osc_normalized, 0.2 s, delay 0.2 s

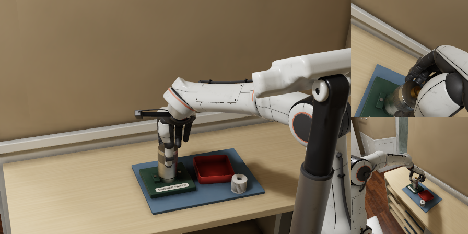R 623 264 122, -1 1 -100, 100 -8 -1, 65, tips 22 23 176, 30 110 178, 6 110 178, -18 110 173, -39 113 155. Base. Camera -756 547 1095, 84 -19 -52, -20 -98 3

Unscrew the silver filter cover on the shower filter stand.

[0.004, 0.000, 0.000, 0.003, -0.003, -0.536, 0.04, 0.000, 0.000, 0.000, 0.000, 0.000, 0.000, 0.000, 0.000, 0.000, 0.000, 0.000, 0.000, 0.000, 0.000, 0.000, 0.000, 0.000, 0.000]
